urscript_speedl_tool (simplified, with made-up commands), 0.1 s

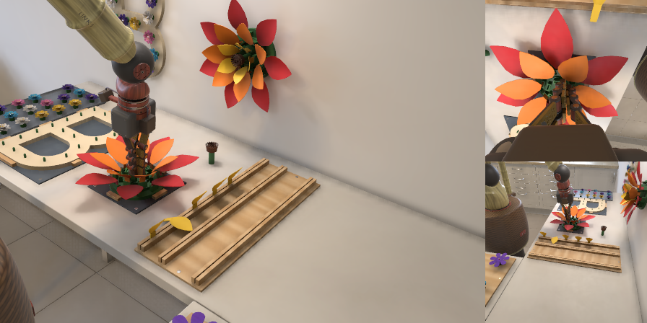R -218 586 931, -8 98 16, -49 10 -87, 0. Base. Camera 647, 3 51 86, 100 -6 0

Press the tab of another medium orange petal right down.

speedl(in_tool([0.001, -0.001, 0.010, 0.00, 0.00, 0.00]), a=5)
rq_move(254)
set_base([0.000, 0.000, 0.00])
